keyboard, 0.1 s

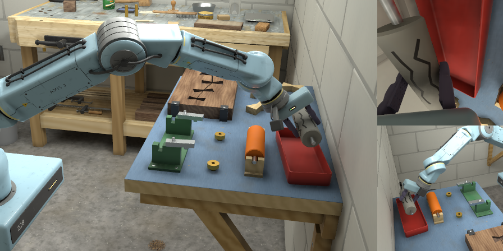R 288 488 1049, 63 77 -2, -77 63 4, 47. Camera 571, 1 42 91, 100 -3 0

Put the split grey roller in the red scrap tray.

> f5 j4 x9
